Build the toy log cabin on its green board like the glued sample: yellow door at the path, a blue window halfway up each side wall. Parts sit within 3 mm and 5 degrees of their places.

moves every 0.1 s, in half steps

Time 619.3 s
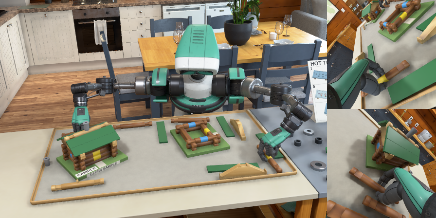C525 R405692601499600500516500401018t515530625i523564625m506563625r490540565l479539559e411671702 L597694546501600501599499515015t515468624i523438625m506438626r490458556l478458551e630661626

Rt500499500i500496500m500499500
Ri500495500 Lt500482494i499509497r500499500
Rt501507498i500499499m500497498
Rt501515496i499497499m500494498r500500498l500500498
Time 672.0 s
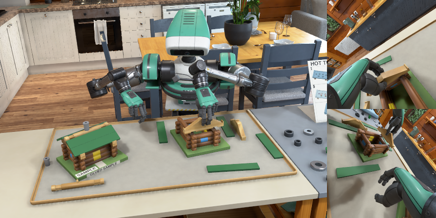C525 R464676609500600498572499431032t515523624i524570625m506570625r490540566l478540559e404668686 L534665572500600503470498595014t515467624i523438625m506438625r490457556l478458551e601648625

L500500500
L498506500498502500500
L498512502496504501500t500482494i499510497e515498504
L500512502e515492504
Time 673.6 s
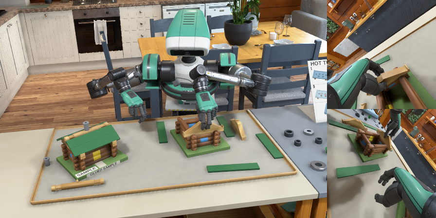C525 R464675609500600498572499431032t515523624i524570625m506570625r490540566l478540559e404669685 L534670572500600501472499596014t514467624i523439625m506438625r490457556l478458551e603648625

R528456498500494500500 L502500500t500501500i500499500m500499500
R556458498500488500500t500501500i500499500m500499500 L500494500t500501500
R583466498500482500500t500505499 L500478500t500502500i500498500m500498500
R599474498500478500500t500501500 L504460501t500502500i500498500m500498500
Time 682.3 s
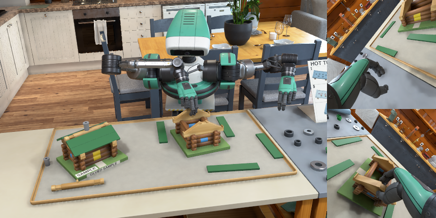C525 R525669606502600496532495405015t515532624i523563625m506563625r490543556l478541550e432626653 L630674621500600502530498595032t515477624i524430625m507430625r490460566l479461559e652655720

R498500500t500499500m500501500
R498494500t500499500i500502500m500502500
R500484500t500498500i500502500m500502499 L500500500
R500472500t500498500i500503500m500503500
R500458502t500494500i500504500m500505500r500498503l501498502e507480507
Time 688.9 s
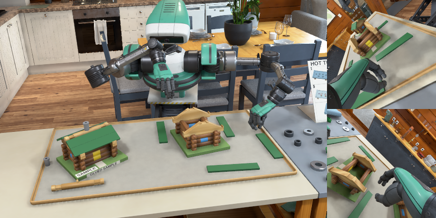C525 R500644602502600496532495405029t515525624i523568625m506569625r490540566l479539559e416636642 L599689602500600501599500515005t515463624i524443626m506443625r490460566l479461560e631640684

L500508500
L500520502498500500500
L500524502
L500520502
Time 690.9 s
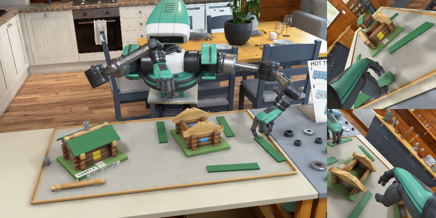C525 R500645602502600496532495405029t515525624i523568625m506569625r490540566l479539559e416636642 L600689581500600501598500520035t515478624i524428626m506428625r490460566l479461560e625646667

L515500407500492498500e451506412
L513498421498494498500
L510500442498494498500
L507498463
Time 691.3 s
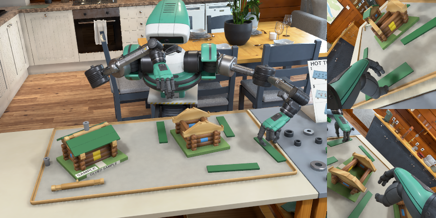C525 R500644602502600496532495405029t515525624i523568625m506569625r490540566l479539559e416636642 L603689567500600501597500525036t515479624i524428626m506428625r490460566l479461560e616647651

L504498483
hold
hold
hold
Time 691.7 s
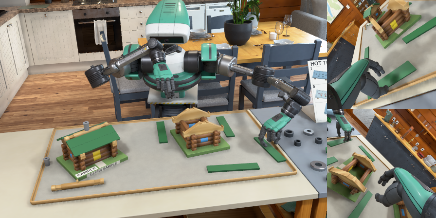C525 R500644602502600496532495405029t515525624i523568625m506569625r490540566l479539559e416636642 L603689565500600500597500525036t515479624i524428626m506428625r490460566l479461560e614647649

L498504502500498500500
L497508507500496500500
L499514506
L500516502
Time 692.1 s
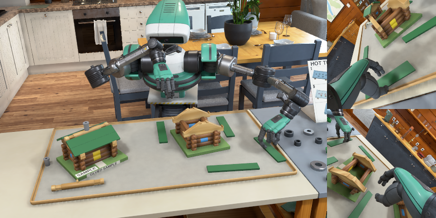C525 R500644602502600496532495405029t515525624i523568625m506569625r490540566l479539559e416636642 L603691566500600500596500526036t515479624i524428626m506428625r490460566l479461560e615647651

L500516500
L498514500
L498508500
L500504500
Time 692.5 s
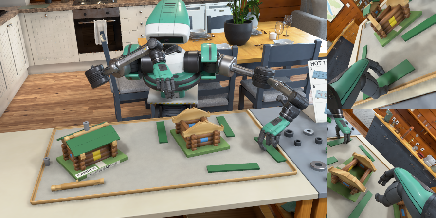C525 R500644602502600496532495405029t515525624i523568625m506569625r490540566l479539559e416636642 L602694566500600500596500526035t515478624i524428626m506428625r490460566l479461560e615648651

hold
Lt500499500i500506500m500505500
hold
Li500503500m500499500
Lt500494499i500501499m500500499
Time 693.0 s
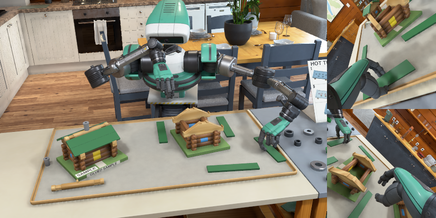C525 R499644602502600496532495405029t515525624i523568625m506569625r490540566l479539559e416636642 L602694566500600500596500526034t515479624i524430626m507430626r490460566l479461560e615649651

Lt501490499i500502499m500501499r500500498l500500498
Lm500503499r500500497l501500497
Lt501493499i499504499
L500500500i499505499r500500497l501500497
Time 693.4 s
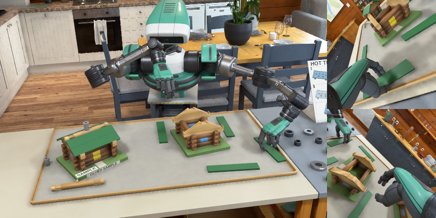C525 R500644602502600496532495405029t515525624i523568625m506569625r490540566l479539559e416636642 L603694566500600500596500527032t515476624i524429626m507429625r490460563l479461557e615648651

hold
L500500500r500499498l500499498
hold
hold
L500498500r500499499
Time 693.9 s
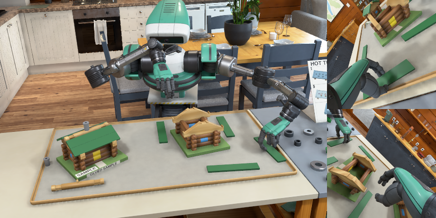C525 R500644602502600496532495405029t515525624i523568625m506569625r490540566l479539559e416636642 L603693566500600500596500526031t515476624i524430625m507430625r490459561l479460555e615648651

hold
hold
L500500500t500495499i500503499m500502500
L500498500t500495499i500503499m500503500r500500499l500499499
L500494500t500494499i500504500r499499498l500499498
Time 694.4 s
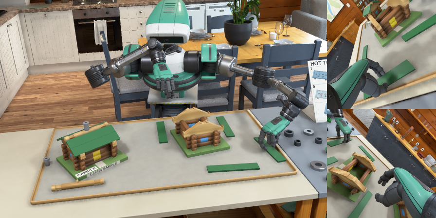C525 R500644602502600496532495405029t515525624i523568625m506569625r490540566l479539559e416636642 L603693566500600500596500526024t516471623i523434624m507432625r490459560l479459554e615648650

L500488500t500493499i500503500m500504499r500499497
L500484500l500499498
L500486502t501493498r500499498
L498492502
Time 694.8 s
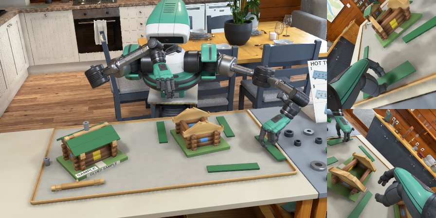C525 R500644602502600496532495405029t515525624i523568625m506569625r490540566l479539559e416636642 L603691566500600500596500526023t515471624i524435625m507432625r490458557l478458552e615648650

Lr499499499l500500499
hold
Lr500500499
L500490500
L500474500
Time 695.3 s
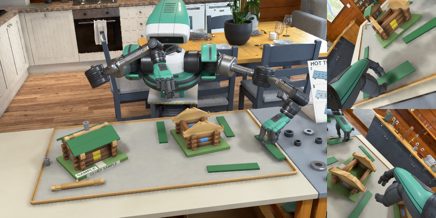C525 R500644602502600496532495405029t515525624i523568625m506569625r490540566l479539559e416636642 L602690566500600500596500526023t515470623i524435625m507432625r490457556l478458551e615647650

L500450500
L500430500
L500424500
L500432500
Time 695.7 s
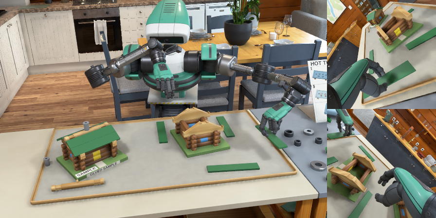C525 R500644602502600496532495405029t515525624i523568625m506569625r490540566l479539559e416636642 L603675566500600500596500526023t515471623i524435625m507432625r490457556l478458551e614644649

L500454502
L500478502
hold
hold
hold
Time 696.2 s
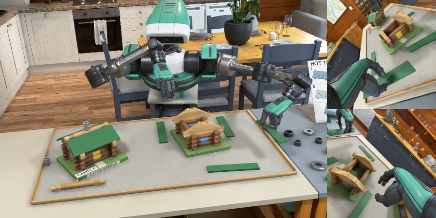C525 R500644602502600496532495405029t515525624i523568625m506569625r490540566l479539559e416636642 L603671566500600500596500526023t515471623i524435625m507432625r490457556l478458551e613641648

B501497505
B505487518
B511475537
B516465552
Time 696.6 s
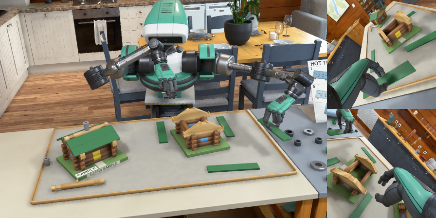C525 R502644600502600496539495408029t515525624i523568625m506569625r490540566l479539559e415636636 L607671572500600500594500533023t515471623i524435625m507432625r490457556l478458551e612641652

B519459559
B519459559
B516465552
B511476537
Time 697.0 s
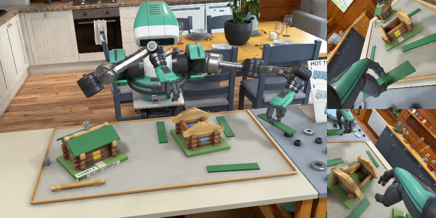C525 R504645594503600497552495415029t515525624i523568625m506569625r490540566l479539559e413636616 L612671582501600500588499548023t515471623i524435625m507432625r490457556l478458551e606642664

B505489518
hold
hold
hold
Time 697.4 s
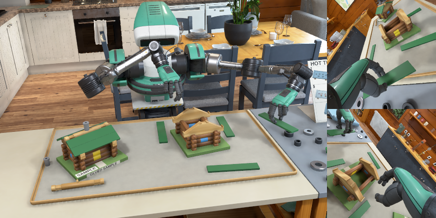C525 R506644594503600496554495416029t515525624i523568625m506569625r490540566l479539559e414636612 L615671585500600500587500549023t515471623i524435625m507432625r490457556l478458551e604642666

hold
hold
hold
hold
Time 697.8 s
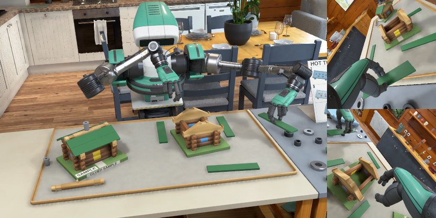C525 R505645594503600496554495416029t515525624i523568625m506569625r490540566l479539559e414636613 L614671584500600500587500549023t515471623i524435625m507432625r490457556l478458551e604642666

hold
hold
hold
R498482500 L496480502
R494466497 L490464503500502502500
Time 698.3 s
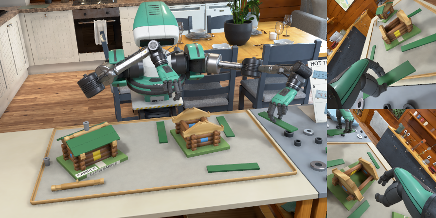C525 R505642594503600496554495416029t515525624i523568625m506569625r490540566l479539559e414635613 L613669584500600500587500549023t515471623i524435625m507432625r490457556l478458551e604641666

R478464482500502500500 L463458506495504508500
R456476461500506500500m500499501 L433464511492506515500
R435492443500508500500 L410472517492508521500
R424506434502508500500m500499500 L398476518492510523500
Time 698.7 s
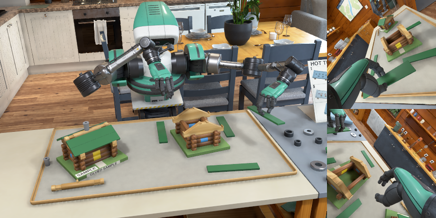C525 R495639585503600496551496414029t515525624i523568625m506568626r490540566l479539559e409634614 L599662587489599495589512545023t515471623i524435625m507432625r490457556l478458551e607642671

R419514429502510500500 L391482519491510525500e516512540
R419516429500510500500 L390484519491510527500e512510535
R421516430500510502500 L391490519493510527500e509510529
R421518430500510502500 L391494519493510527500
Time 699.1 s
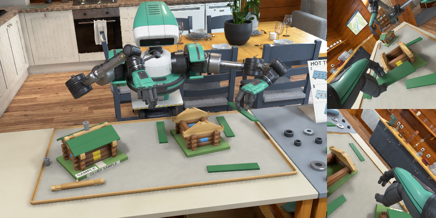C525 R479642570502600497544497410028t515525624i523568625m506568625r490540566l479539559e399638618 L576659590472596491588529537023t515471623i524435625m507432625r490457556l478458551e609645678

R421522430500510500500 L390502519493510527500
R421522430500510500500 L392504517493510527500
R421522432500508500500 L402506516493508525500
R421524432500508502500e474504515 L418510514496506522500
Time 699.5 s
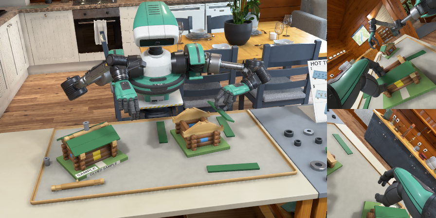C525 R462647555502600498539497408028t515525624i523568625m506568625r490540566l479539559e392641621 L554660593455589489584546530023t515471623i524435625m507432625r490457556l478458551e610648682

R423524432500510502500 L443516510496506516500
R423526432500510500500 L465522504497504510500
R423530432500510500500 L484518502
R423532432500510500500
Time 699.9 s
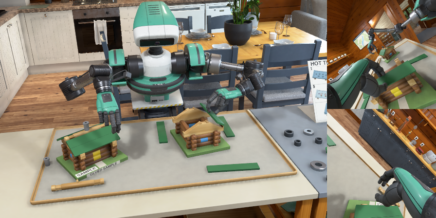C525 R446653541501600499532498405028t515525624i523568625m506568625r490540566l479539559e389642623 L547664594450586489582551527023t515471623i524435625m507432625r490457556l478458551e610650683

R425532432500510502500
R424532434500508502500
R426534434500508502500
R424536434498510500500
